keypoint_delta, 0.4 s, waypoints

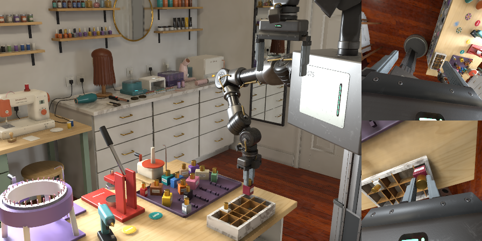R 297 754 1587, 1 100 0, 76 0 65, 25. L 253 157 989, 0 100 0, -74 0 68, 110. Base. Camera 881, 0 28 96, 100 1 0

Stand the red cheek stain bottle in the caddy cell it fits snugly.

R500515500518500516481501484 L500500500 B500500500
